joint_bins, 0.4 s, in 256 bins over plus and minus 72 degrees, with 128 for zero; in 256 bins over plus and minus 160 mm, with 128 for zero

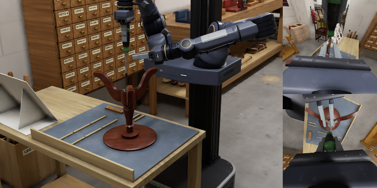R joints -32 40 -2 63 -17 84 -80, 524 -12 473, 6 1 -100, 92 39 6, 29. L joints 51 57 66 115 47 11 -130, 509 29 395, 43 -89 -18, -90 -43 -4, 20. Torso joints 577. Base. Camera 1725 1027 848, -72 -58 -37, -62 79 -3

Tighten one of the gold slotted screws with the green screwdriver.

132 134 132 128 126 128 112 0 115 109 110 129 130 128 143 46 128 128 128 128
